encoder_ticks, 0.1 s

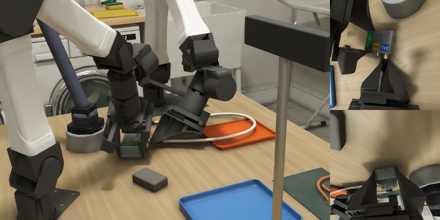R joints 72 -5 134 32 79 -30, 132 -40 815, -9 36 -93, -97 -23 0, 51. L joints 41 9 133 30 51 51, 164 30 820, -34 -54 -77, -22 84 -49, 13. Camera 517 -838 1254, -32 87 -36, 94 33 -5
2866,1996,3571,2409,2943,1711,51,2520,2156,3565,2386,2630,2634,13

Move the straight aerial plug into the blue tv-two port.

2866,1996,3571,2404,2943,1711,75,2520,2156,3565,2387,2630,2634,28
